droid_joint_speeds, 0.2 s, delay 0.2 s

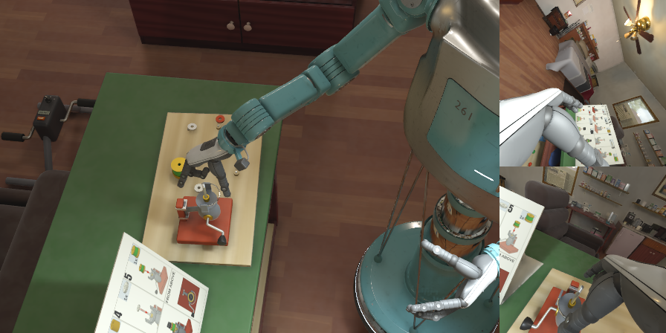R joints 20 25 -7 99 2 -80 68, 534 -365 974, 25 19 -95, 60 -80 0, 64, tips 15 -7 125, 15 102 125, 7 43 74. L joints -29 3 -11 133 19 -17 91, 379 114 1091, 63 -76 17, -76 -54 37, 96, tips 15 12 123, 21 -106 124, 4 -106 125. Torso joints 430. Camera 854 301 2159, -31 -45 -84, -78 63 -6

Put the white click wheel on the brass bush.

[0.03, 0.02, 0.01, 0.02, 0.02, -0.07, -0.03, 0.27, 0.000, 0.014, 0.002, 0.000, -0.020, 0.002, 0.000, 0.000, 0.000, 0.00, 0.00, 0.00, 0.00, 0.00, 0.00, 0.00, 0.00, 0.000, 0.000, 0.000, 0.000, 0.000, 0.000, 0.000, 0.000, 0.000, 0.000]
